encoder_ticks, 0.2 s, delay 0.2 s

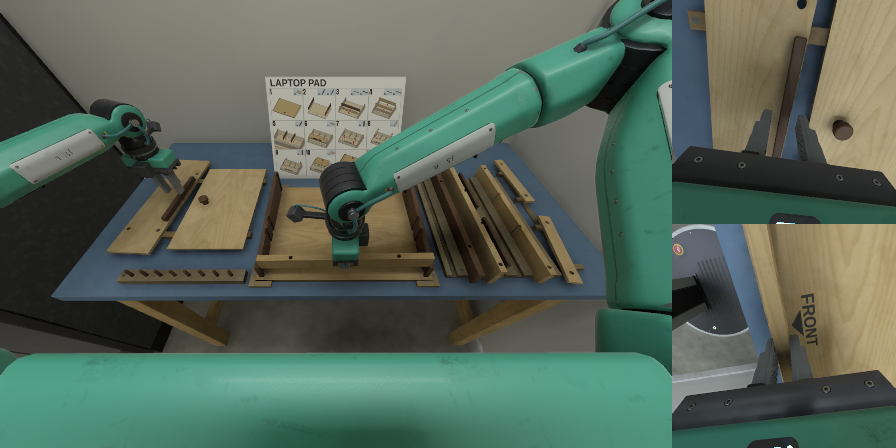R joints 114 16 -114 126 -80 65 13, 380 -19 57, 0 -3 -100, 100 0 0, 15. L joints 85 64 -86 86 -92 89 18, 620 479 49, 0 0 -100, -7 -100 0, 29. Torso joints 585. Base. Head 0 52. Camera 131 2 504, 62 0 -79, 0 -100 0
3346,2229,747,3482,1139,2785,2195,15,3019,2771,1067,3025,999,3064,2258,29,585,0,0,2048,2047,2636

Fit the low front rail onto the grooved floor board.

3328,2232,735,3485,1109,2767,2203,0,3018,2771,1067,3025,999,3064,2258,29,585,0,0,2048,2047,2636
